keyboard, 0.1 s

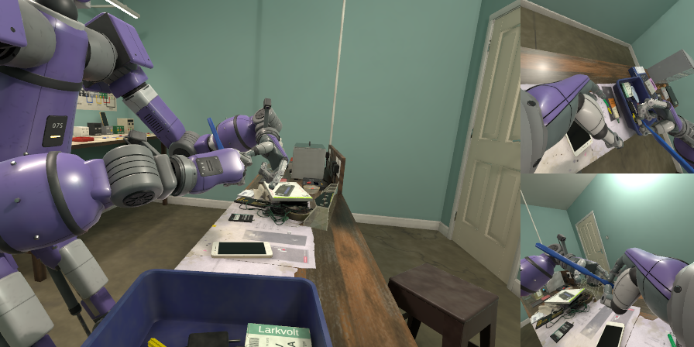R -53 120 562, 17 45 88, 90 -43 5, 0, tips 17 37 105, 18 59 108, 6 45 62, -10 43 56. L -5 124 630, -58 39 -72, -80 -46 39, 61, tips 15 5 124, 15 -99 125, 6 -44 74, -10 -40 66. Base. Camera 329, 1 20 98, 100 -5 0

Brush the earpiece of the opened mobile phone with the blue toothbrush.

R> a3 f3 w2 k2 index 1 -2 -1 ring 0 1 0 L> d1 f4 w1 i1 e3 l3 x1
